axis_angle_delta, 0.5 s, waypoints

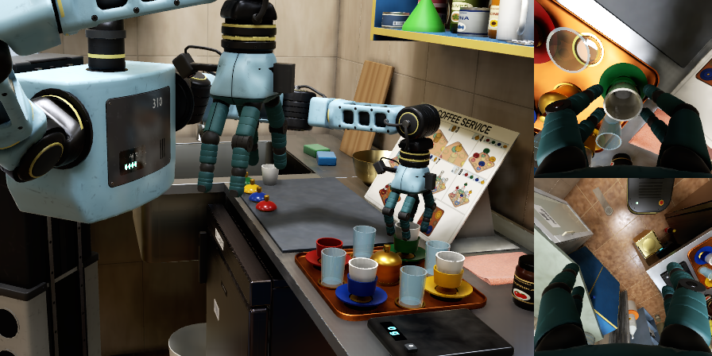R 423 -266 334, 0 0 -100, 0 100 0, 112, tips 19 -66 131, 19 66 131, -19 66 131, -19 -66 131. L 522 363 76, 0 0 -100, 37 93 0, 52, tips 19 34 131, 19 -34 131, -19 -34 131, -19 33 132. Base. Camera 710 -939 526, -35 90 -27, 93 37 3

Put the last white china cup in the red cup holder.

right position: 0.0 0.0 0.0; thumb: 0.0 0.0 0.0; index: 0.0 0.0 0.0; middle: 0.0 0.0 0.0; ring: 0.0 0.0 0.0
left position: -3.0 2.7 3.9; rotation: -0.26 -0.60 0.76 0.7; gripper: 6.0; thumb: -0.1 0.4 0.1; index: 0.0 -0.4 0.0; middle: 0.0 -0.4 0.0; ring: 0.0 0.5 0.0
base: 0.0 0.0 0.0
